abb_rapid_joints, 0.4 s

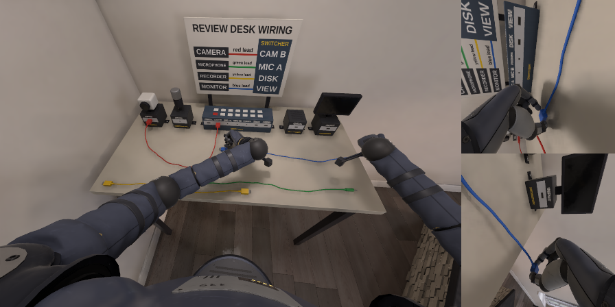R joints 28 54 -32 96 7 -71 13, 581 -499 911, 3 -70 -71, 100 4 0, 7, tips 16 32 124, 15 62 126, 7 45 63, -10 43 56, -22 42 51. L joints 43 2 -62 77 -18 -100 30, 590 82 866, 6 70 -71, -100 7 -1, 13, tips 15 -27 125, 15 -66 125, 7 -43 74, -10 -40 66, -21 -39 60. Torso joints 723. Camera 125 8 1428, 61 7 -79, 11 -99 0
T_ROB_R: MoveAbsJ [27.8,53.6,-32.5,95.7,6.9,-71.2,13.1], vmax, fine, tool0;
T_ROB_R: g_MoveTo 6.8;
T_ROB_R: Set_thumb [15.6,31.6,124.3];
T_ROB_R: Set_index [15.3,61.6,125.9];
T_ROB_R: Set_middle [6.9,45.2,63.1];
T_ROB_R: Set_ring [-10.1,43.1,55.8];
T_ROB_R: Set_little [-21.9,41.6,51.1];
T_ROB_L: MoveAbsJ [43.4,2.5,-61.7,77.1,-17.7,-100.3,29.6], vmax, fine, tool0;
T_ROB_L: g_MoveTo 12.8;
T_ROB_L: Set_thumb [15.0,-27.1,124.6];
T_ROB_L: Set_index [15.0,-66.4,125.5];
T_ROB_L: Set_middle [6.6,-43.3,74.2];
T_ROB_L: Set_ring [-9.8,-40.3,65.9];
T_ROB_L: Set_little [-21.5,-38.9,60.0];
Set_torso [723.5];

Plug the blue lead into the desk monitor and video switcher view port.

T_ROB_R: MoveAbsJ [27.9,53.5,-32.5,95.6,6.9,-71.1,13.0], vmax, fine, tool0;
T_ROB_R: g_MoveTo 0.0;
T_ROB_R: Set_thumb [16.4,42.8,121.0];
T_ROB_R: Set_index [17.5,49.4,121.9];
T_ROB_R: Set_ring [-10.4,42.6,55.9];
T_ROB_R: Set_little [-21.2,40.8,51.4];
T_ROB_L: MoveAbsJ [43.2,2.1,-61.7,76.1,-17.8,-99.6,30.0], vmax, fine, tool0;
T_ROB_L: g_MoveTo 0.0;
T_ROB_L: Set_thumb [15.0,-32.9,124.7];
T_ROB_L: Set_index [16.0,-59.7,125.4];
T_ROB_L: Set_middle [6.2,-43.4,73.5];
T_ROB_L: Set_little [-21.0,-39.3,59.3];
